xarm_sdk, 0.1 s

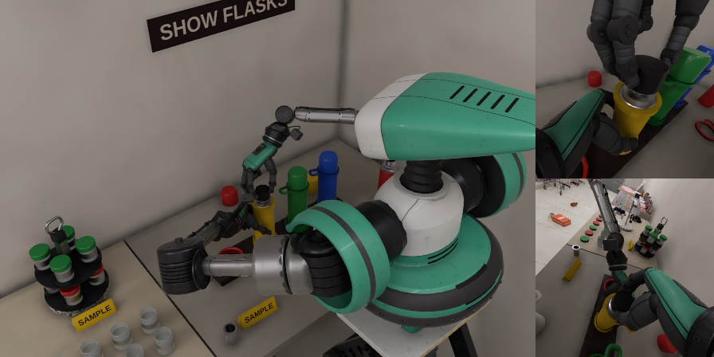R 498 15 217, -25 6 -97, 21 98 1, 34, tips 15 21 124, 24 70 126, 7 71 125, -10 43 56, -22 41 51. L 499 15 95, -24 -68 -69, -94 33 0, 52, tips 15 -12 125, 24 -78 125, 6 -80 125, -10 -40 60, -21 -40 54. Base. Camera -445 666 1116, 65 -47 -60, -60 -80 -3
right.set_servo_cartesian([498.4, 14.8, 217.5, 179.5, -14.7, 168.2])
right.set_gripper_position(303)
right.move_thumb(14.7, 21.2, 124.2)
right.move_index(24.3, 70.0, 125.5)
right.move_middle(6.5, 70.8, 125.2)
right.move_ring(-10.2, 42.9, 56.1)
right.move_little(-21.9, 41.4, 51.3)
left.set_servo_cartesian([499.2, 14.7, 95.3, 179.6, -46.0, -109.1])
left.set_gripper_position(461)
left.move_thumb(15.1, -11.8, 124.6)
left.move_index(23.9, -78.1, 125.3)
left.move_middle(6.1, -79.6, 125.1)
left.move_ring(-9.6, -40.0, 60.0)
left.move_little(-20.8, -39.9, 54.1)
base.move(0.0, 0.0, 0.0)

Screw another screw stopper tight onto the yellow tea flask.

right.set_servo_cartesian([498.3, 15.2, 215.1, 179.4, -14.8, 168.1])
right.set_gripper_position(171)
right.move_thumb(16.3, 42.2, 119.2)
right.move_index(22.2, 58.5, 123.0)
right.move_middle(6.2, 61.1, 122.7)
right.move_ring(-10.5, 42.4, 55.6)
right.move_little(-21.5, 41.4, 51.2)
left.set_servo_cartesian([498.9, 15.6, 95.0, 179.6, -46.0, -109.0])
left.set_gripper_position(330)
left.move_thumb(17.9, -47.0, 116.5)
left.move_index(21.9, -58.1, 121.4)
left.move_middle(5.5, -61.2, 120.2)
left.move_ring(-9.7, -40.0, 58.6)
left.move_little(-20.7, -39.7, 52.6)
base.move(0.0, 0.1, 0.0)
